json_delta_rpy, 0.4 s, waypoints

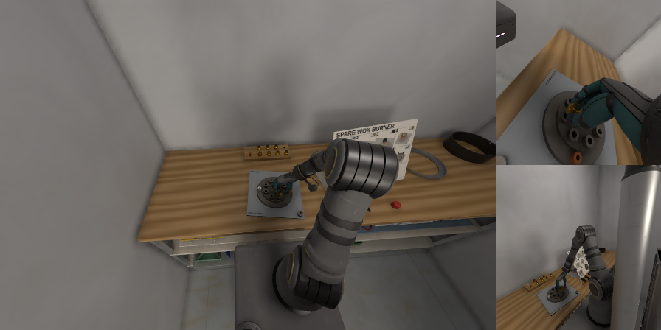R 375 -16 74, -18 7 -98, 34 94 0, 16, tips 13 25 104, 20 54 105, 5 54 105. Base. Camera 17 153 693, 65 -5 -76, -7 -100 0

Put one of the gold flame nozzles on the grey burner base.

{"arm": {"position": {"x": -0.2, "y": 0.0, "z": -2.7}, "rotation": {"roll": -0.1, "pitch": 0.0, "yaw": 0.0}, "grip": 0.02, "thumb": {"thumb_x": 0.0, "thumb_y": 8.0, "thumb_z": -2.0}, "index": {"index_x": -1.0, "index_y": -5.0, "index_z": -1.0}, "middle": {"middle_x": 1.0, "middle_y": -4.0, "middle_z": -1.0}}, "base": {"forward": 0.5, "left": 0.5, "turn_left": 0.0}}
